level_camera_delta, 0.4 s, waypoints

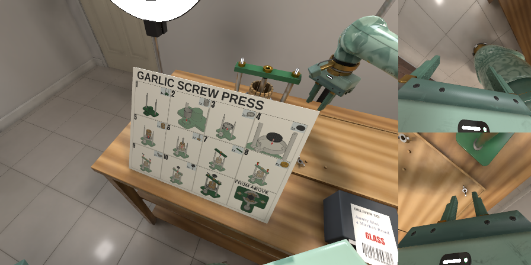R 388 396 446, 0 100 0, -48 0 88, 34. L -376 646 -63, 0 100 0, 97 0 23, 110. Base. Camera 1302, 0 78 63, 100 0 0

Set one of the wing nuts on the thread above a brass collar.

R517535496501501500500 L500500500 B500500500
